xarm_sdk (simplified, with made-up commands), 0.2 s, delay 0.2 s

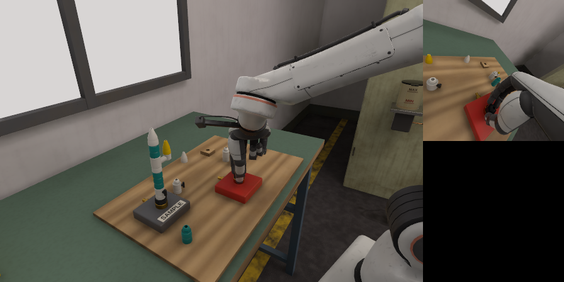R 469 70 888, 0 0 -100, 74 -67 0, 21, tips 22 45 176, 33 87 177, 9 87 177, -14 57 87, -30 57 78. Camera 35 520 1290, 70 -57 -43, -64 -77 -2
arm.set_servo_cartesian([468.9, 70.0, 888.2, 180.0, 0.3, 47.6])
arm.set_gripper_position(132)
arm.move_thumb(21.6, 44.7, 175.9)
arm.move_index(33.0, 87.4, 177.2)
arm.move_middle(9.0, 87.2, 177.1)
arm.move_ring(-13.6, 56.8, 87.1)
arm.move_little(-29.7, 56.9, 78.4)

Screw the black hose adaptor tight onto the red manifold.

arm.set_servo_cartesian([469.4, 69.7, 888.2, 180.0, 0.3, 34.3])
arm.set_gripper_position(36)
arm.move_thumb(22.5, 54.7, 172.8)
arm.move_index(32.4, 83.9, 176.1)
arm.move_middle(8.9, 83.8, 175.5)
arm.move_ring(-14.5, 58.3, 80.8)
arm.move_little(-30.0, 58.5, 73.7)
